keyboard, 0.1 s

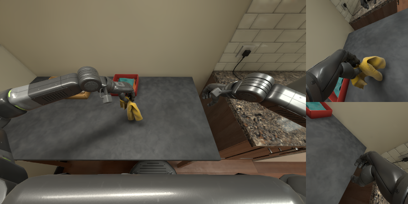R 282 420 327, 0 100 0, -14 0 99, 34, tips 15 22 124, 21 71 125, 4 71 125, -12 71 121, -27 74 109. L -129 435 340, 3 100 3, -82 4 -57, 0, tips 18 -40 124, 25 -55 125, 5 -53 126, -12 -50 122, -27 -51 109. Base. Head 0 53. Camera 594, 0 80 60, 100 0 0

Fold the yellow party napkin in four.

L> a6 r1 s1 q4
